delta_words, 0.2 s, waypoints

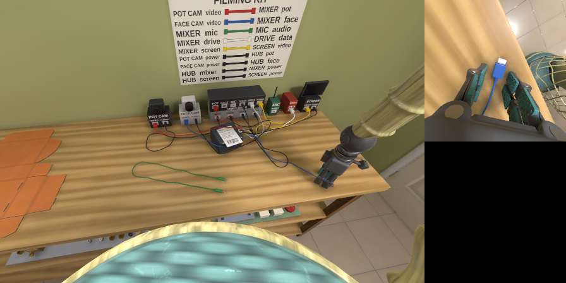R 453 619 354, 3 100 -2, -62 0 -79, 42. Base. Head 3 48. Camera 640, 0 75 67, 100 0 0

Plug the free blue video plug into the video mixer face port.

R down 4 tipaway 0 B500500500
